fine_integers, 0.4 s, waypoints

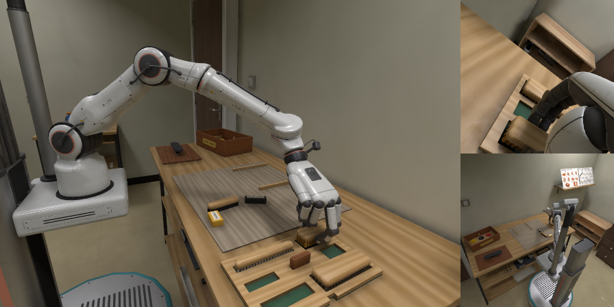R 655 -458 49, 0 1 -100, 1 -100 -1, 37, tips 21 36 176, 33 94 178, 9 95 178, -14 60 80, -31 60 73. Base. Camera 206 -870 440, 40 87 -29, 91 -41 1
65496,-45807,4941,-31312,-199,20,3671,2119,3606,17624,3350,9362,17829,881,9451,17763,-1398,6002,7961,-3110,5982,7254,0,0,0

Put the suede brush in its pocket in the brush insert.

65477,-45759,3443,-31380,-337,-27,2204,2316,5355,17243,3286,8295,17500,803,8612,17436,-1415,6035,7921,-3057,5979,7256,1,19,-1
